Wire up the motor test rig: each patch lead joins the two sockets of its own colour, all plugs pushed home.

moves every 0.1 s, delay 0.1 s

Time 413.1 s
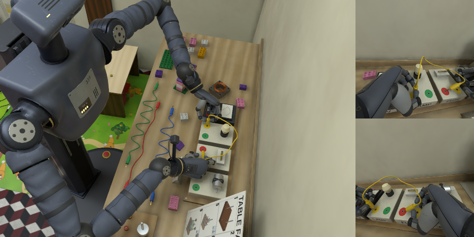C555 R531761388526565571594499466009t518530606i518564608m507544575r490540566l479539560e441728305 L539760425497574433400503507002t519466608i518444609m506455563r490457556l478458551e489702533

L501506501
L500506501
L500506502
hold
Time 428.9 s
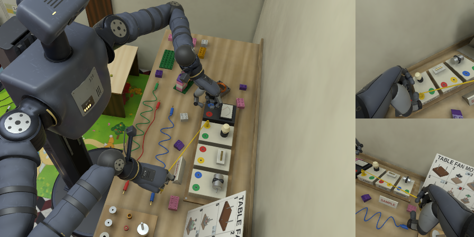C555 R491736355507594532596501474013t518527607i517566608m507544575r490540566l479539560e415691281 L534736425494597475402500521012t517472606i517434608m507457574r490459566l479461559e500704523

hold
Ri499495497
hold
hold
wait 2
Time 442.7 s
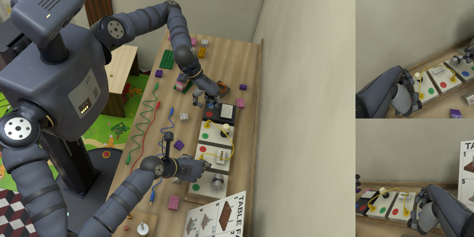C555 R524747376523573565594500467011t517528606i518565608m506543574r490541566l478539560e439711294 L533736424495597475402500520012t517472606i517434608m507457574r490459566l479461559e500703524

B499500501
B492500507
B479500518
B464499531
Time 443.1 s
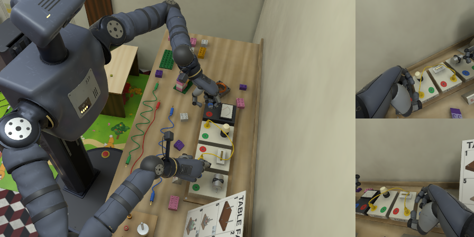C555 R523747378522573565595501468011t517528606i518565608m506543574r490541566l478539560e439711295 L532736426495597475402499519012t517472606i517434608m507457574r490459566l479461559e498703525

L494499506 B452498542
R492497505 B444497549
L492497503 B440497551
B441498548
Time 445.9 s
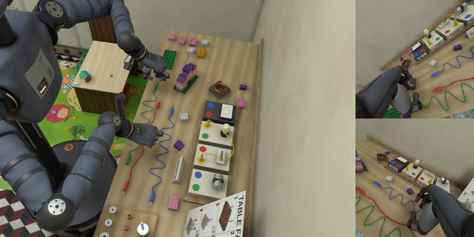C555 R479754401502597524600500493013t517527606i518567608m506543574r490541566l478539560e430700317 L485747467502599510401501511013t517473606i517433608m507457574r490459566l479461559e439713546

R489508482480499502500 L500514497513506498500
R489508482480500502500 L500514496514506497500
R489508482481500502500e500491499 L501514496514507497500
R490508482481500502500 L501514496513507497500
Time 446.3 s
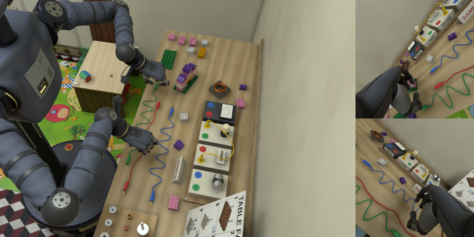C555 R475757393500600499600500494013t517527606i518567608m506543574r490541566l478539560e432698319 L485751466506596527402500520013t517473606i517433608m507457574r490459566l479461559e443716541

R490508481480500502500 L501514496512506497500
R489509482480500502500 L501514496512506496500
R489508482480500502500 L501514496513507495500
R489509481480500502500 L500514495513507495500
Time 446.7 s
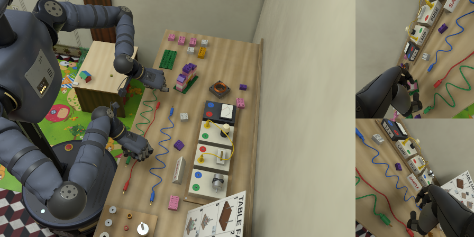C555 R470760383499596471600500494013t517527606i518567608m506543574r490541566l478539560e436696323 L486756464514589544404500529013t517473606i517433608m507457574r490459566l479461559e447718535

R488509480480500502500e500497499 L501515495512507495500
R488510479481500502500e499498499 L501515495512507495500
R488510479481500502500e498501498 L501516495512507495500
R487512478480500502500e498504498 L500517495512507494500
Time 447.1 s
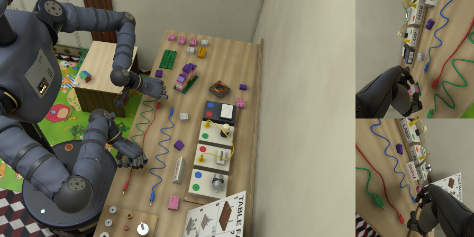C555 R465763371497581442600500494013t517527606i518567608m506543574r490541566l478539560e439697327 L487762462526576559408500540013t517473606i517433608m507457574r490459566l479461559e451722527

R488513479482500502500e497504497 L500517496510506495500
R491514484486500502500 L500515498507504496500
R494511491491500501500 L501511500504502498500
L500506501
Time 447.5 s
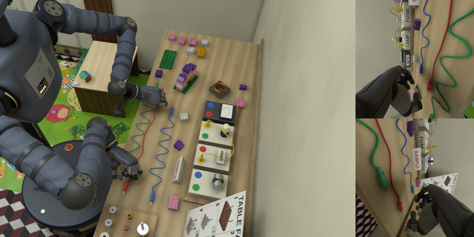C555 R461768363496568426600500494013t517527606i518567608m506543574r490541566l478539560e441700330 L488768460534567566411500546013t517473606i517433608m507457574r490459566l479461559e452724523

R500502501 L500502501500501500500
hold
hold
R500509501 L501509502e505503487
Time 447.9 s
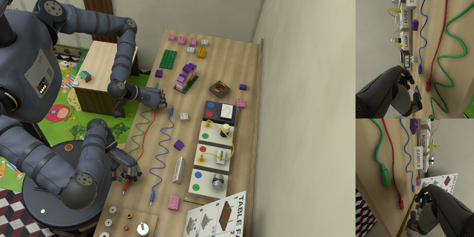C555 R461768363496567426600500495013t517527606i518567608m506543574r490541566l478539560e441700330 L488768460535567566412500547013t517473606i517433608m507457574r490459566l479461559e452724523

R500516501 L501516502
R500519501 L500520501
R501519501 L500520501
R500517502 L500517501
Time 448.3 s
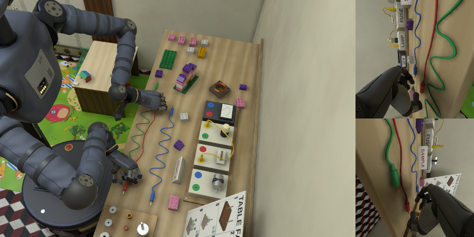C555 R461775362496567426600500494013t517527606i518567608m506543574r490541566l478539560e440705332 L488775460535567566411500546013t517473606i517433608m507457574r490459566l479461559e451726522

R500513502 L500514501
R500509501 L500510501
R501506501 L500507501
R500504501
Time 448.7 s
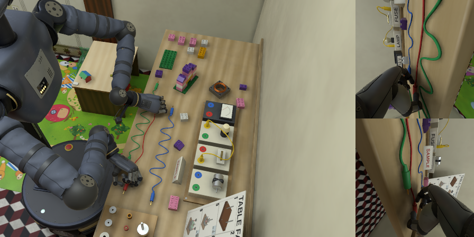C555 R461779363496567426600500494013t517527606i518567608m506543574r490541566l478539560e440707332 L488779461535567566411500546013t517473606i517433608m507457574r490459566l479461559e450728522

R500503501i499500500e496496493
R500503501500500501500
Rt501504500i500496500 Lt501496500i501504500
Lt501495500i501505500
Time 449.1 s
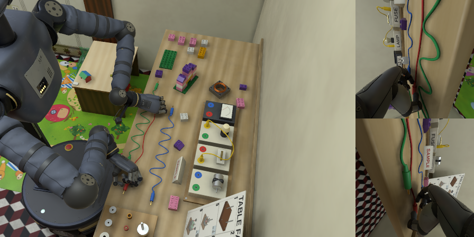C555 R461779363496567426600500494013t517527606i517567607m506543574r490541566l478539560e440706333 L488779460535567566411500547013t517473606i517433608m507457574r490459566l479461559e450727522

Rt501504500i501495500
R500503501i501495500 Li500505500
Li500505500
Rt501502500i501495500 Lt500499500i500505500
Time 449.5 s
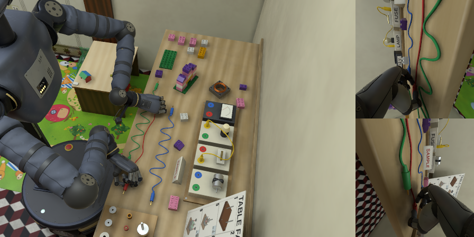C555 R461779363496567426600500494008t517531606i518565608m506543574r490541566l478539560e440706333 L488779460535567566411500547006t517468606i518438608m507457574r490459566l479461559e450728522

Lt500498500i501505500
Rt500502500i500495500 Lt500497500i501505500
Rt500502500i500495500 Lt501497499i501504498r500500499
Rt500502500i500495500 L500503502t502488493i503512492m500500498r500500497l500500498
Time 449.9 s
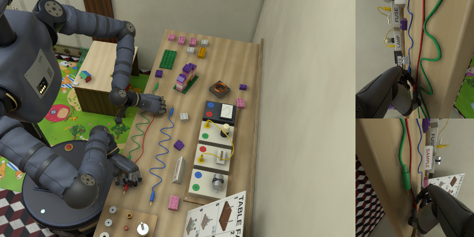C555 R461779363496567426600500494004t517533606i518562608m506543574r490541566l478539560e441706333 L488779460535567566411500547003t517467607i518442608m507457574r490459566l479461559e450727522

Rt500502500 Lt503480487i504519486m500500497
Rt500503501i501494500 Lt503477485i502520485m500500497r500500497l501500497
Rt501502499i501495498m500501500 Li500521486m500500497r500500497
Rt502511493i503487492m500500498r500500498l501500498 Lt504477485i503522485m500500497l501499497
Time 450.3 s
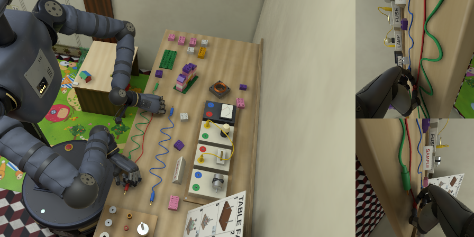C555 R461779363496567426600499494002t517535607i518560608m506543574r490541566l478539560e441706333 L488779460535567565412501547001t517466606i520442607m507457571r490460563l479461556e450728522

Rt503519487i504480486m501500497r500500497 Lt505477484m500500497r500500497
Rt503522485i504479485m500500497l501500497 Lm500500497l500500498
Ri504478486m500500497r500500497 Lm500500497r500499497l500500498
Rt503522485m500500497r500500497l501500497
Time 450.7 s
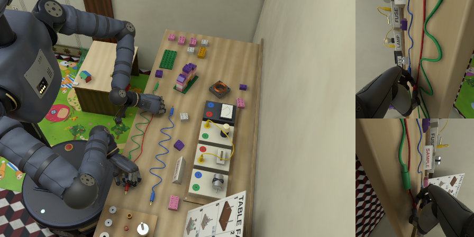C555 R461779362496567426600500494001t517536606i519559607m506543571r490541563l479539557e440706333 L488779460535567566412500547001t517466607i519442608m507457567r490460560l479460554e450727522

Rm500500497 Lm500500497r500499497l500499498
Rt504522484i505478485m500500497r500500497l500501498
Rm500500497l500500498
R500501501 L501502502m500499499r500499499l500499499
R500490502502500500500m500500497r500501497l500501498 L501493501499500501500
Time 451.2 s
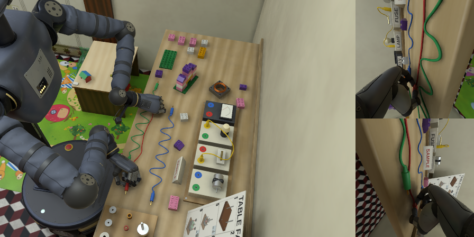C555 R461779363496567426600500494001t517536606i518559608m506543566r490540559l479539554e441706333 L488778460535567566412500547001t517466607i519442608m507456564r490459557l478459552e450727522

R501475503505499500500 L500481500496499502500
R501461504511498499500t503519486i504481488m500501498l500501498e484469468 L500469499491499504500t503478484i504520486m500499499r499499499e508488500
R501455505516498499500t502515489i503485491m500501498r500501498l500501498e477463461 L499465499486498507500t502481487i503517489m500499498l500499499e507485505
R506456506518498499500t501511492i502489494m500501498e471465460 L500465499484498509500t501486490i502513492r500499498
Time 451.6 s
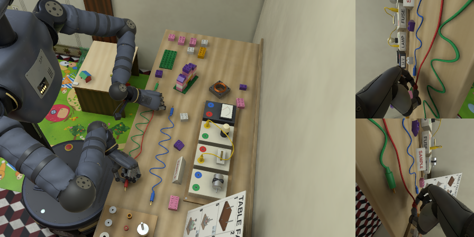C555 R462770364497573432600500496001t518536607i518559608m506544564r490541557l478541552e439700328 L488771460532572561411500546002t519466607i519443608m507455563r490458556l478459551e451724524

R512461508518497499500t501513491i502488493m500501498l500501499e469470465 L503468498484498509500t501489492i502510494r500499499
R520469511518497499500t501511493i502490495m500501499r499502500 L508471498484498509500t501489493
R526477513518497499500 L513474497483498508500m500500501
R532485514518497499500m500500501 L518480496483499508500
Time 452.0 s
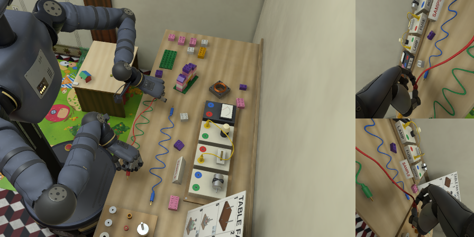C555 R467752368500590457600500500002t518535606i519558608m506545562r490543555l478542550e430686315 L489756457519589540410500543002t517465606i521443608m507455561r490457555l478458550e450716533

R534492515518497499500t501512493i501489494 L523487494484499508500
R535497514518497500500t502514491i501487492 L527493494484498509500
R535499513518497500500t503517489i502484490e484503488 L528498494483498508500
R535500513518497500500t503519488i502482489e486504489 L528501494483498508500t503488494i500512493r500500501l501501501
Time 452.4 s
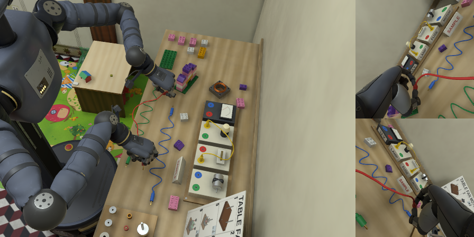C555 R481749376501598482600500505001t517535606i521558608m506545562r490544556l478542550e427686312 L499750454508598517409500541002t517465606i521443608m507455562r490457555l478458550e448714536

R534500514519497500500t504521487i501481487e489505492 L528503495483498507500
R534501514519498500500t504523484i502479484e490507492 L528503495483499507500t503486492i498514491
R534501514518498500500i504478484e494509496 L528503495483499507500t504483490i495515489
R534502515518497501500e498509499 L529503494482498507500t505481488i497517487
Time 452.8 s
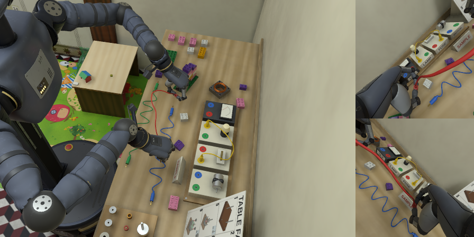C555 R494748382500600505600500508001t517535606i519559608m506545562r490544556l478542550e427687313 L509751451499600496408501539000t517465606i526444608m507455562r490457556l478458551e448715536

R535502515518497501500 L529504494482498507500t505479486i502520485
R536502515518497501500 L529505493483499507500t504476483i504521484
R537503515519497501500 L530504493483499506500t502477484i505519486
R538505515519497501500 L531505493483498506500t500481487i503515490m500500499r500500499l500499499
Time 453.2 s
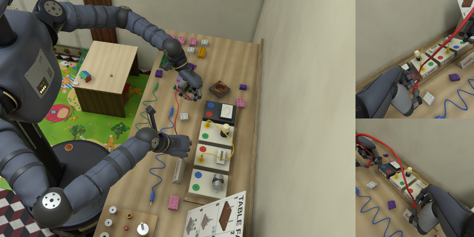C555 R509747389496595531599500513002t517535607i518558608m506545563r490544556l478542550e431691317 L521752447489595470407501536002t521466607i519443608m507455562r490457556l478458551e449718533

R539509514518498502500 L531506493483498507500t499486491i502511494r500499498
R539514514518498502500 L532508492483498507500t499488493i502509496
R537520514517497502500 L532511491484498506500r499500500
R526525510513498501500 L525514493488499504500t499487492i502510494m500500501r500501501
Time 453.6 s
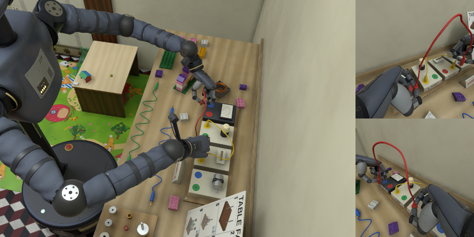C555 R527750397490581558598499517002t518535607i518558608m506545563r490544556l478542550e440705331 L536754442481581444406501534002t521466607i519443608m507455561r490456555l478457550e454723520

R513525507509499501500 L515515497492499502500t500485491i502513492l500501501
R502516503t503524484 L505510500496499501500
R497505502t502520488i504481488m500500499r500500499 Lt500488493i502510494
R496500501500500499500t502515491i503485491m500501498l500501499
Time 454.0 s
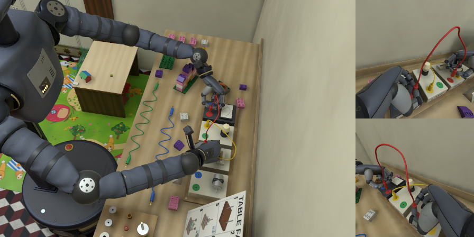C555 R533758400488574566598499519002t518535607i518558608m506545563r490544555l478542550e441712337 L542758440479574436406501533002t520466607i518443608m507455562r490457556l478458551e456725514

Rt502513493i503487493m500500499l500501500
Rt502516491i503485491 L500501501
Rt502518490i501483489m500500501r500500501l501499501
Rt503520488i501481487m500500501
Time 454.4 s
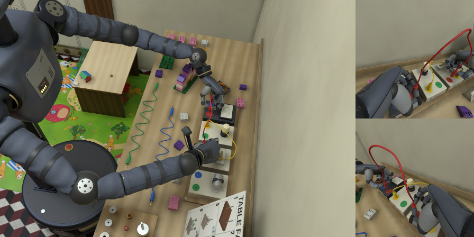C555 R533758399488574566598498519001t517536606i522558609m506545561r490544555l478543550e441712337 L541758440480574436405502532002t519466607i518443608m507455562r490457556l478458551e456725514

Rt504522486i504479485
Rt504524484i504477483
Rt505525482i506476481
Rt505523484i505478483
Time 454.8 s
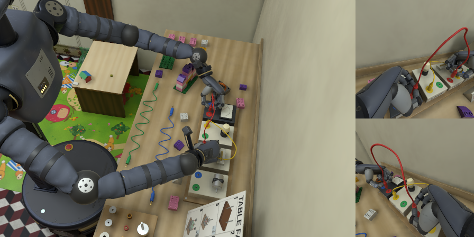C555 R533758400488574566598499519002t516535607i519558609m506545562r490544555l478542550e441712338 L542758440479574436405502532002t519466607i518443608m507455562r490457556l478458551e456725514

Rt504519488i504481487m500500499r500500499l500501500
Rt503515492i503485491l500501499
Rt503513492i503487492
Rl501500500 L499501501497500500500
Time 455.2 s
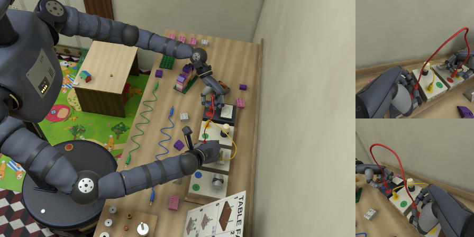C555 R533758400488574566598499519002t517535607i518558609m506545561r490544555l478543550e441712337 L542758440479574436405502532002t519466607i518443608m507455562r490457556l478458551e456725514

Rm500500501r500500501 L499501502493500499500
L500501502490501499500
L500501503490501499500
L499501502491500499500
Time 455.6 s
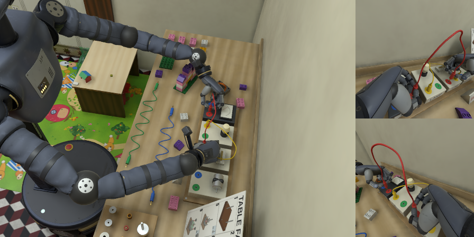C555 R533758400488574566598499519002t518535607i518558609m506545562r490544555l478542550e441712338 L542758440480568429406506533002t519466607i518443608m507455562r490457556l478458551e454729513

L499501501493500499500
hold
hold
hold
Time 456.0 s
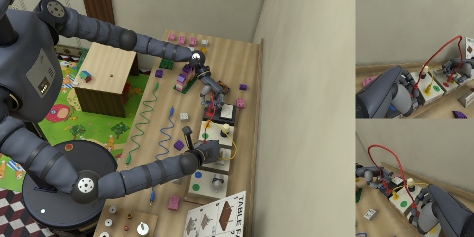C555 R533758400488574566598499519002t518535607i518558609m506545562r490544555l478542550e441712337 L541758440481562424406510532002t519466607i518443608m507455562r490457556l478458551e453730513

hold
hold
L500500501
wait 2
R499501501 Lt499488493
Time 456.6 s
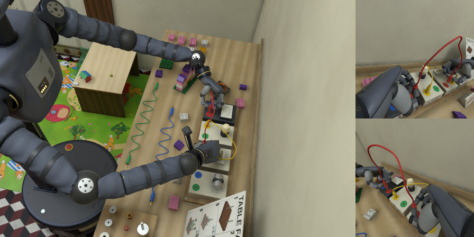C555 R533758400488574566598499519002t518535607i518558609m506545562r490544555l478542550e441712338 L541757440481562424406510532002t519466607i518443608m507455562r490457556l478458551e453730513

R498503500501500499500 L499504502
R498504499502500499500 L499507502
R498506500503500499500t502515492i503486492r500499500l500499501 L500508501500500501500
R498506501503500498500t502517490i503484490 L500507501
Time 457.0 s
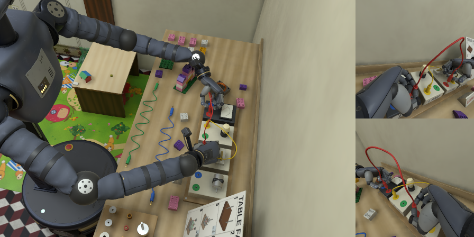C555 R533759399489574567598498519002t518535607i518558609m506545562r490544555l478542550e441713337 L541759440481562424406510532002t518466606i518442608m507455562r490457556l478458551e453731512

R498507502t502520488i504482488 L500506501
R498507502t503522486i505480486 L499506501
R499506503t503524484i504478484 L499506501t501488493i503512493l501500500
R499507503t504526482i506476482 L500507501t501485491i503514491
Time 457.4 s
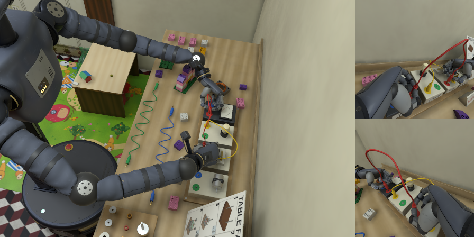C555 R533760399490572569598495519002t517535607i518558609m506545562r490544555l478542551e440715338 L541760440480562424406509532002t518466606i518442608m507455562r490457556l478458551e453731511

Lt501486492
Lt501485491i498512492
Rt504526481 L502503501t502483489i501515490
Lt502487492i502512493
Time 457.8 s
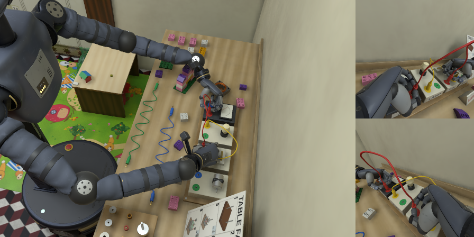C555 R533761399490572569598495519002t518535607i518558609m506545562r490543555l478541551e440716339 L541761440480562424406509532002t517466606i519443608m507455562r490457556l478458551e453731511

hold
Lt502485491i503514492
Lt502483489i504516490
Lt502481488i504517489
